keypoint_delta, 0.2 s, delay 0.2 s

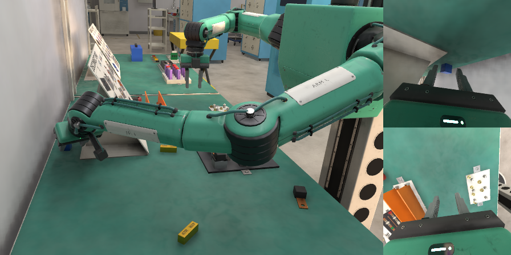R 21 322 1255, 0 100 0, 99 0 13, 40. L -318 391 804, -45 69 57, -79 -1 -62, 47. Base. Camera 1229, 2 38 93, 100 -4 0

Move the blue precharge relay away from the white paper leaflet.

R500500500 L468515535501500502501500501 B500500500
